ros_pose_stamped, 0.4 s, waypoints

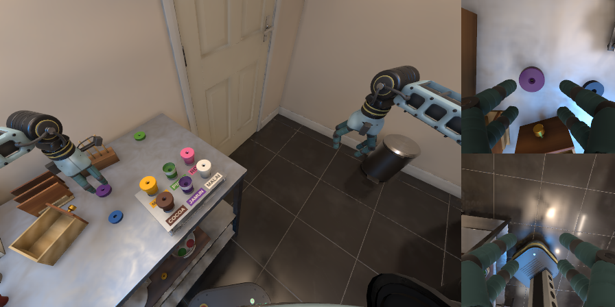R 479 -449 976, 0 -1 -100, -64 -77 1, 48, tips 19 -32 131, 19 32 132, -19 32 131, -19 -32 131. L 494 375 924, -1 0 -100, -73 -69 1, 49, tips 19 32 131, 19 -33 131, -19 -33 131, -19 32 131. Base. Head -8 50. Camera 130 -11 1421, 64 -9 -77, -14 -99 0
right_pose: {position: {x: 0.4786, y: -0.4494, z: 0.9761}, orientation: {x: 0.941, y: -0.338, z: 0.003, w: 0.004}}
right_gripper: {position: 0.0483}
right_thumb: {thumb_x: 0.0187, thumb_y: -0.0322, thumb_z: 0.1311}
right_index: {index_x: 0.0186, index_y: 0.0324, index_z: 0.1315}
right_middle: {middle_x: -0.0186, middle_y: 0.0320, middle_z: 0.1315}
right_ring: {ring_x: -0.0186, ring_y: -0.0325, ring_z: 0.1313}
left_pose: {position: {x: 0.4938, y: 0.3750, z: 0.9237}, orientation: {x: 0.918, y: -0.396, z: -0.003, w: 0.004}}
left_gripper: {position: 0.0487}
left_thumb: {thumb_x: 0.0186, thumb_y: 0.0322, thumb_z: 0.1311}
left_index: {index_x: 0.0186, index_y: -0.0327, index_z: 0.1312}
left_middle: {middle_x: -0.0186, middle_y: -0.0325, middle_z: 0.1311}
left_ring: {ring_x: -0.0186, ring_y: 0.0321, ring_z: 0.1310}
base: {forward: 0.0000, left: 0.0000, turn_left: 0.000}
head: {pan: -0.139, tilt: 0.871}

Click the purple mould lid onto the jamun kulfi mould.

right_pose: {position: {x: 0.4787, y: -0.4494, z: 0.9759}, orientation: {x: 0.941, y: -0.338, z: 0.003, w: 0.004}}
right_gripper: {position: 0.0484}
right_thumb: {thumb_x: 0.0190, thumb_y: -0.0320, thumb_z: 0.1309}
right_index: {index_x: 0.0186, index_y: 0.0323, index_z: 0.1316}
right_middle: {middle_x: -0.0186, middle_y: 0.0319, middle_z: 0.1315}
right_ring: {ring_x: -0.0186, ring_y: -0.0324, ring_z: 0.1313}
left_pose: {position: {x: 0.5006, y: 0.3841, z: 0.8678}, orientation: {x: 0.924, y: -0.382, z: -0.001, w: -0.001}}
left_thumb: {thumb_x: 0.0187, thumb_y: 0.0331, thumb_z: 0.1304}
left_index: {index_x: 0.0186, index_y: -0.0326, index_z: 0.1312}
left_middle: {middle_x: -0.0186, middle_y: -0.0332, middle_z: 0.1305}
left_ring: {ring_x: -0.0186, ring_y: 0.0325, ring_z: 0.1310}
base: {forward: -0.0001, left: 0.0000, turn_left: 0.000}
